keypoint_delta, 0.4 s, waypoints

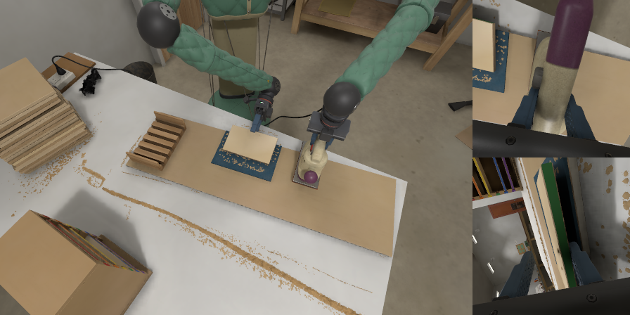R 49 811 581, -35 32 -88, 12 95 29, 50. L 257 682 437, 0 100 0, 94 0 -35, 34. Base. Camera 1669, -3 87 49, 100 3 0

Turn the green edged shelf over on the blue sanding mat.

R500496500506547514494453486 L501495500490501504509501497
